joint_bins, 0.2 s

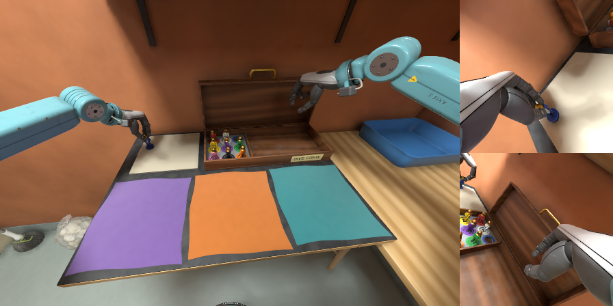R joints 102 56 -74 92 -95 52 -172, 644 -246 199, 26 15 -95, 83 48 30, 11, tips 15 28 124, 16 65 125, 7 44 74. L joints 99 50 -87 80 71 -51 26, 680 300 70, 9 -1 -100, -98 18 -9, 8, tips 15 -36 124, 21 -58 125, 4 -58 125. Torso joints 227. Base. Head -3 43. Camera 185 -4 426, 73 -4 -68, -5 -100 0

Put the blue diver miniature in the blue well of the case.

128 128 128 128 128 128 128 29 128 128 128 128 128 128 128 128 128 128 128 128 128 128 128 128 0 128 128 128 128 128 128 128 129 128 128 128 128 128 128 128
